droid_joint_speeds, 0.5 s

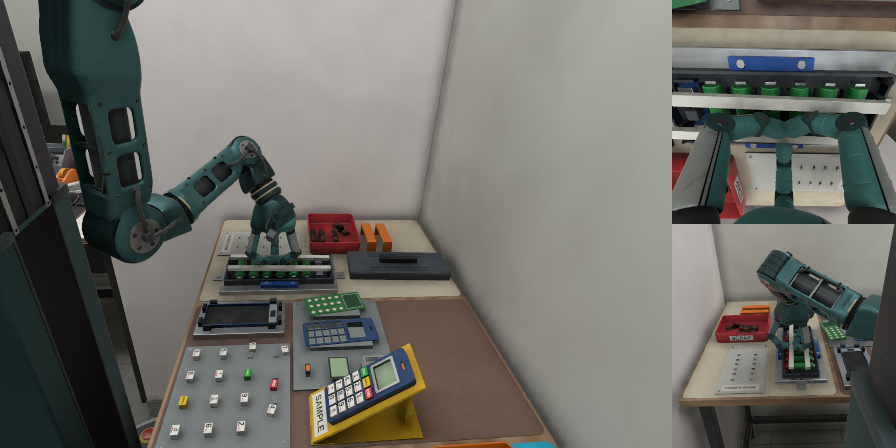R joints -52 -10 118 -41 -100 -106, 286 147 17, 0 0 -100, -84 54 0, 5, tips 0 -5 134, 7 4 133, -17 10 135. Torso joints 742. Base. Camera 280 -575 496, 17 87 -46, 99 -16 5

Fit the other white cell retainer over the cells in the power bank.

[-0.02, 0.00, 0.00, -0.02, 0.00, 0.00, 1.00, 0.000, 0.000, 0.000, 0.000, 0.000, 0.000, 0.000, 0.000, 0.000, 0.001, 0.000, 0.000, 0.000]
